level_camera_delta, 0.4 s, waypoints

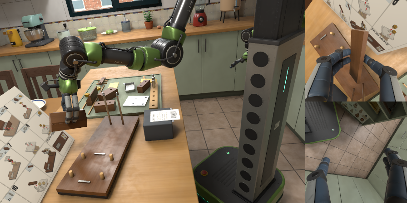R 495 530 1249, -25 91 34, -54 -42 73, 126, tips 0 -75 146, 12 74 147, -12 74 147. L -336 368 630, -15 94 -30, -62 15 77, 24, tips 0 21 144, 12 -20 146, -12 -20 147. Base. Camera 1386, -5 47 88, 99 11 0

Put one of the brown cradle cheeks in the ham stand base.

R500500500i500500500m500500500 L526524411531434498485t500478490i500520492m500520492 B500500500
